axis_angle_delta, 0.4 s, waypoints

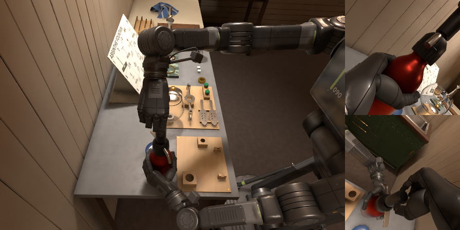R 582 21 299, -1 0 -100, 5 100 0, 17, tips 15 24 124, 15 68 125, 6 43 74, -10 40 66, -22 39 59. L 581 -2 114, -9 -100 -1, -97 9 -22, 53, tips 31 -11 122, 22 -85 124, 4 -75 128, -12 -78 122, -27 -89 109. Base. Camera 590 401 762, -7 -67 -74, -100 5 4

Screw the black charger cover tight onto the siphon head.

right position: 0.2 -0.1 -0.1; rotation: -0.01 0.00 -1.00 36.4; gripper: 0.0; thumb: 0.1 1.1 -0.3; index: 0.1 -1.1 -0.3; middle: 0.0 0.0 -0.2; ring: 0.0 0.0 -0.2; little: 0.1 0.0 -0.2
left position: -0.3 0.2 -1.4; rotation: -0.04 1.00 0.08 1.3; gripper: 3.9; thumb: -1.0 -4.6 -1.3; index: -0.2 2.5 -0.3; middle: 0.1 2.4 -0.8; ring: 0.0 0.5 -0.1; little: 0.0 0.2 0.1
base: 0.0 0.0 0.0
